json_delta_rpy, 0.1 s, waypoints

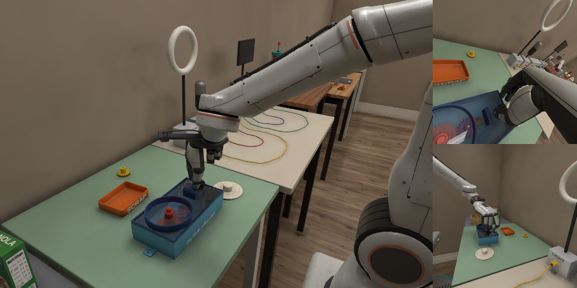R 528 -118 88, 5 -6 -100, 64 -77 8, 29, tips 29 39 177, 33 89 177, 9 90 177, -14 59 83, -31 57 75. Camera 167 475 527, 41 -80 -43, -88 -47 4

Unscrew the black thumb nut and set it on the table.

{"arm": {"position": {"x": -5.8, "y": -2.9, "z": -2.4}, "rotation": {"roll": 0.0, "pitch": 0.3, "yaw": 0.1}, "grip": 0.23, "thumb": {"thumb_x": -9.0, "thumb_y": -2.0, "thumb_z": 0.0}, "middle": {"middle_x": 0.0, "middle_y": -0.8, "middle_z": 0.0}, "ring": {"ring_x": -0.1, "ring_y": 0.0, "ring_z": -0.1}, "little": {"little_x": 0.4, "little_y": 0.0, "little_z": 0.2}}}
